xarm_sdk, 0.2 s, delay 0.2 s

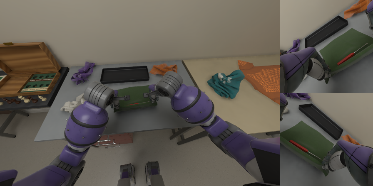R 404 -102 886, -18 -2 -98, 98 11 -18, 0, tips 15 42 125, 23 53 126, 4 49 126, -13 47 121. L 384 96 888, -18 -2 -98, -98 -10 18, 0, tips 15 -39 125, 21 -51 126, 4 -49 125, -12 -47 121. Base. Head -5 55. Camera 142 -6 1341, 57 -5 -82, -9 -100 0
right.set_servo_cartesian([404.5, -101.9, 886.4, -169.4, 0.1, 96.2])
right.set_gripper_position(0)
right.move_thumb(15.4, 42.0, 125.3)
right.move_index(22.7, 52.6, 126.2)
right.move_middle(3.7, 48.5, 125.8)
right.move_ring(-12.7, 47.0, 121.2)
left.set_servo_cartesian([384.4, 96.0, 887.6, 169.6, 0.0, -84.0])
left.set_gripper_position(0)
left.move_thumb(14.5, -39.1, 125.0)
left.move_index(21.0, -51.0, 125.8)
left.move_middle(4.3, -48.9, 124.9)
left.move_ring(-12.3, -46.9, 121.4)
base.move(0.0, 0.0, 0.0)
head.move(-4.9, 54.9)

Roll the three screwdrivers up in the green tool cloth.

right.set_servo_cartesian([429.6, -99.8, 878.0, -164.2, 0.0, 96.7])
right.move_thumb(18.2, 73.2, 110.6)
right.move_index(19.3, 34.8, 118.3)
right.move_middle(4.8, 39.6, 121.1)
right.move_ring(-12.6, 47.3, 121.6)
left.set_servo_cartesian([408.6, 97.5, 878.7, 164.5, -0.1, -83.5])
left.move_thumb(18.6, -70.3, 110.1)
left.move_index(19.0, -30.9, 116.8)
left.move_middle(4.8, -42.3, 121.2)
left.move_ring(-12.3, -46.8, 121.4)
